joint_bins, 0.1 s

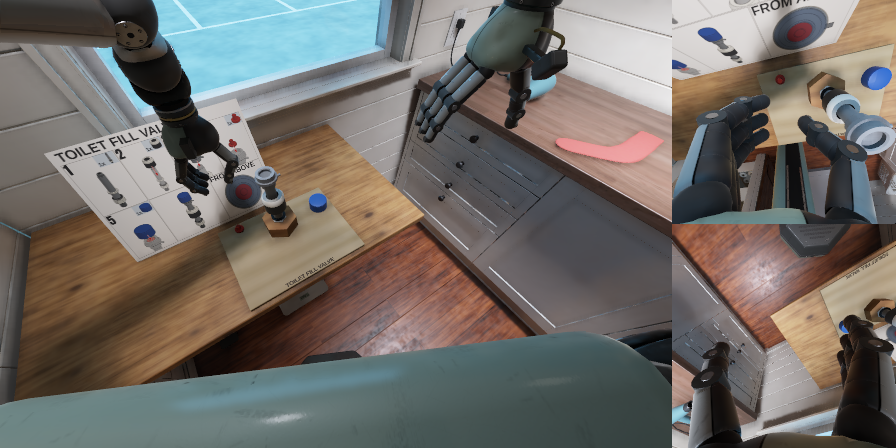R joints -19 146 41 107 -76 51 55, 461 -265 1210, 0 0 -100, 0 100 0, 126, tips 0 -75 145, 23 74 147, 0 74 147, -23 74 147. L joints 133 31 -131 103 -67 31 -105, 536 218 1056, 0 1 -100, 17 -99 -1, 34, tips 0 25 144, 23 -24 146, 0 -26 146, -23 -24 146. Torso joints 720. Camera 126 -7 1436, 57 -6 -82, -11 -99 0

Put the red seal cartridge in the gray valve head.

128 128 128 129 128 128 129 255 128 128 128 128 128 128 128 128 128 128 128 128 118 131 128 129 131 118 144 69 128 128 128 128 128 128 128 128 128 128 128 128 129
